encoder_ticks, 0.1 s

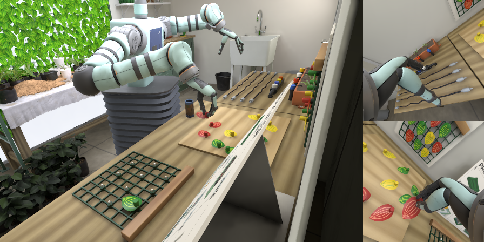R joints -4 73 15 119 78 -92 77, 414 -477 121, 0 1 -100, 90 -43 0, 4, tips 12 30 104, 20 45 106, 6 48 105. L joints 93 36 -64 111 100 -122 131, 468 -3 224, 0 0 -100, -100 0 0, 81, tips 13 10 103, 18 -89 104, 3 -90 105. Torso joints 260. Camera 500 -1109 412, -24 86 -45, 97 23 -7
2005,2884,2223,3405,2939,999,2919,4,12,30,104,20,45,106,6,48,105,3108,2458,1324,3307,3191,657,3537,81,13,10,103,18,-89,104,3,-90,105,260

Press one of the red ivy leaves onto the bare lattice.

1911,2851,2346,3349,2972,1056,2735,0,14,41,100,18,39,103,5,44,103,3108,2458,1324,3306,3191,657,3537,81,13,10,103,18,-89,104,3,-90,105,259
